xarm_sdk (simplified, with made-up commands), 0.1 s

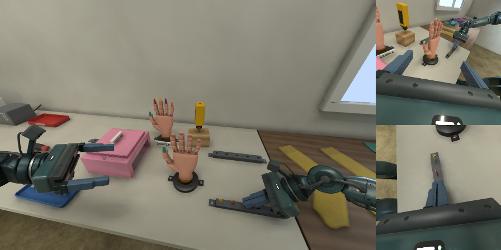R 360 -191 39, 12 70 -71, 98 -18 -1, 1. L 381 209 199, 31 -93 -22, -95 -31 0, 110. Base. Camera 119 -1 477, 85 -1 -53, -1 -100 0
right.set_servo_cartesian([360.4, -191.0, 38.7, -179.2, -45.0, 79.0])
right.set_gripper_position(9)
left.set_servo_cartesian([380.7, 208.7, 199.3, -179.4, -77.2, -72.4])
left.set_gripper_position(850)
base.move(0.0, 0.0, 0.0)

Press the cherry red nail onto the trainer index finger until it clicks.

right.set_servo_cartesian([360.4, -191.0, 43.5, -179.3, -45.0, 79.1])
right.set_gripper_position(1)
